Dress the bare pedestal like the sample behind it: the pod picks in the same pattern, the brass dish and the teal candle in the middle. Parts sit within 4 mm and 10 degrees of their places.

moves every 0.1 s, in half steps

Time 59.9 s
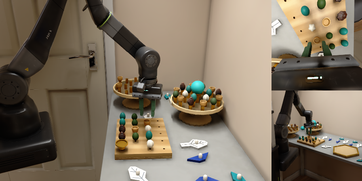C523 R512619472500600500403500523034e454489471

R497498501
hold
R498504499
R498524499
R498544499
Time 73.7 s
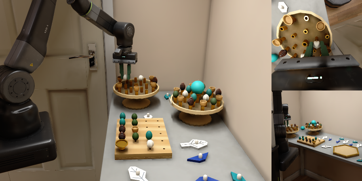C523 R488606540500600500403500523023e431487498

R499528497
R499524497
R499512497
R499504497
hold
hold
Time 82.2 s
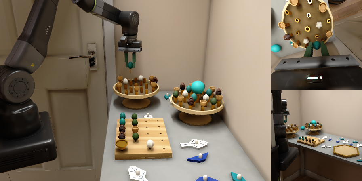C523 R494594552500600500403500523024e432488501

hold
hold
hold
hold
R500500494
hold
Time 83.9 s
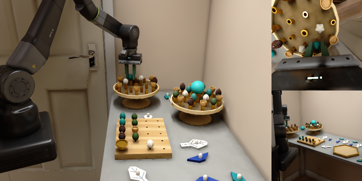C523 R494610552500600500403500523024e437494506

hold
R499500497
hold
R499500497500500500510
hold
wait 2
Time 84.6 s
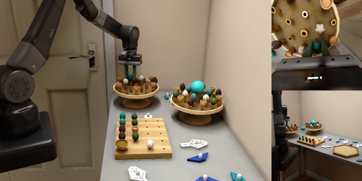C523 R494610552500600500403500523034e437494507

hold
hold
R499494497
R499478497
R500460496
R502444484
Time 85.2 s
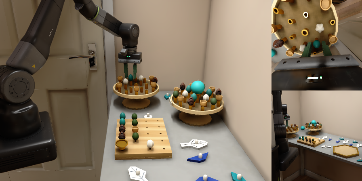C523 R494606552500600500403500523034e436493505

R506438464
R511448433
R514466409
R516484399
R518498395
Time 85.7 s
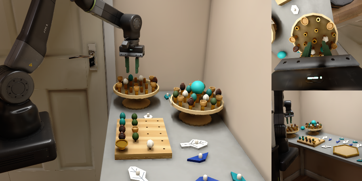C523 R497595534500600500403500523034e433484492

R518506395
R518510395
R516516394
R515518396
R516520399
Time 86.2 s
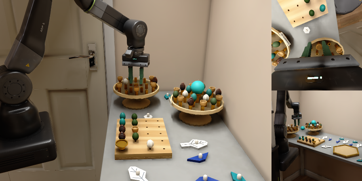C523 R501599508500600500403500523034e435481480

R516522399
R517524397
R517524397
R516526399
R516528401
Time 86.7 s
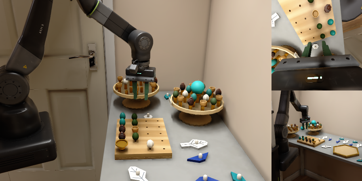C523 R507606478500600501403500523034e441482470

R516528401
R516526399
R516528399
R516528401
R516528405
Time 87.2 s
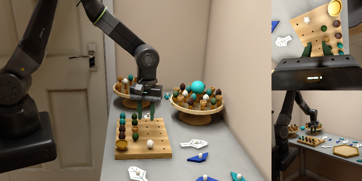C523 R511614451500600501403500523034e451485459

R514526411
R511520429
R507514449
R501506475
R498500493
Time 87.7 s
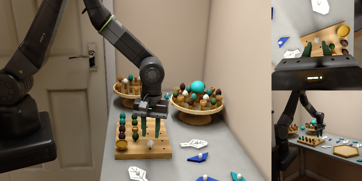C523 R514619434500600500403500523034e457489451

hold
hold
hold
hold
R497498503
R496498505
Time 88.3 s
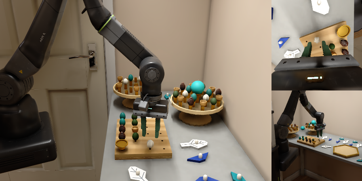C523 R514619435500600500403500523034e457489451

hold
hold
hold
R498524499
R498546499
R498550499
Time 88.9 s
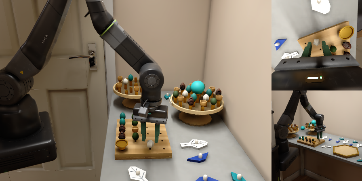C523 R514626435500600500403500523034e460492451

R497536501
R497518501
R497504501
hold
hold
R497498501500500500486
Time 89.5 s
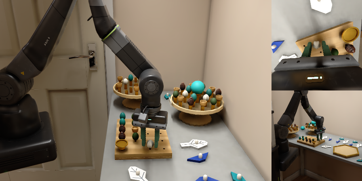C523 R513629435500600500403500523034e463494451

hold
hold
hold
R498496499
R498480499
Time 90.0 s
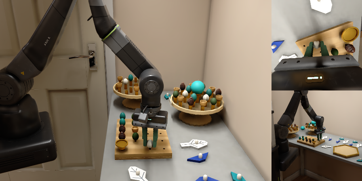C523 R513629435500600500403500523023e463494451

R499458502500500500496
R497440512
R496432526
R494430554
R491436576
